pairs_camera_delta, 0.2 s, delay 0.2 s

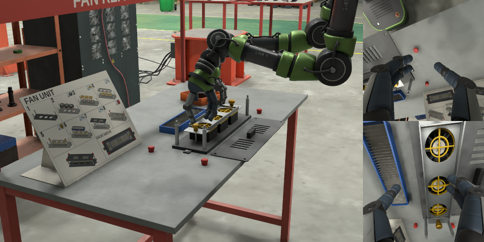R 111 -87 1889, 1 95 33, 88 14 -44, 95, tips 0 -57 145, 12 56 147, -12 55 147. L 61 -12 1483, 1 94 33, -80 20 -57, 43, tips 0 31 145, 12 -30 147, -12 -30 147. Base. Camera 647, -1 -95 -32

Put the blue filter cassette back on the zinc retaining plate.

R: position x=-6 y=+3 z=+4 rotation rx=-0.1 ry=+0.1 rz=-0.3 grip=+1 thumb thumb_x=+0 thumb_y=+0 thumb_z=+0 index index_x=+0 index_y=+0 index_z=+0 middle middle_x=+0 middle_y=+0 middle_z=+0 | L: position x=-7 y=+2 z=+4 rotation rx=-0.2 ry=+0.1 rz=-0.3 grip=+1 thumb thumb_x=+0 thumb_y=+0 thumb_z=+0 index index_x=+0 index_y=+0 index_z=+0 middle middle_x=+0 middle_y=+0 middle_z=-1 | base forward=+72 left=-1 turn_left=-0.1
